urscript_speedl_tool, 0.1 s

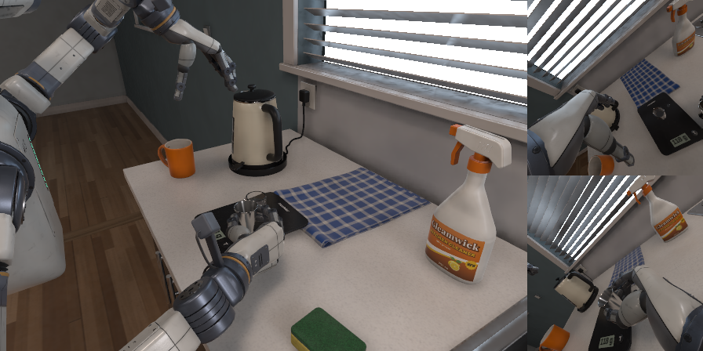R -41 358 526, -27 14 95, 96 -1 28, 28, tips 15 23 124, 23 69 125, 6 65 125, -10 42 56, -22 41 51. L -123 175 714, 0 100 0, -87 0 -49, 96, tips 15 12 123, 21 -106 124, 4 -106 125, -13 -107 122, -28 -104 102. Camera 1388, -2 47 88, 100 4 0

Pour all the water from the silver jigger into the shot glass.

speedl(in_tool([-0.079, -0.074, -0.145, -0.67, 0.01, 0.13]), a=5) # right
rq_move(220) # right
set_thumb([0.000, 0.000, 0.000]) # right
set_index([0.000, 0.000, 0.000]) # right
set_middle([0.000, 0.000, 0.000]) # right
set_ring([0.000, 0.000, 0.000]) # right
set_little([0.000, 0.000, 0.000]) # right
speedl(in_tool([0.000, 0.000, 0.000, 0.00, 0.00, 0.00]), a=5) # left
rq_move(0) # left
set_thumb([0.000, 0.000, 0.000]) # left
set_index([0.000, 0.000, 0.000]) # left
set_middle([0.000, 0.000, 0.000]) # left
set_ring([0.000, 0.000, 0.000]) # left
set_little([0.000, 0.000, 0.000]) # left
